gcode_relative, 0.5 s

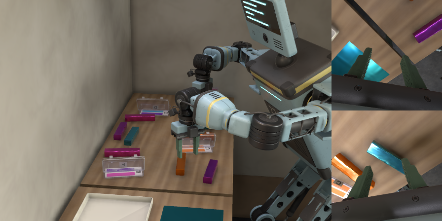R 293 -427 122, -1 -1 -100, -79 -61 1, 55. L 546 115 159, -1 1 -100, -99 -17 1, 55. Base. Camera 1060 1621 950, -26 -89 -37, -96 28 0

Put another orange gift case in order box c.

T1 G91 G1 X47.4 Y84.4 Z-28.0 A0.0 B0.1 C20.4 S54.9
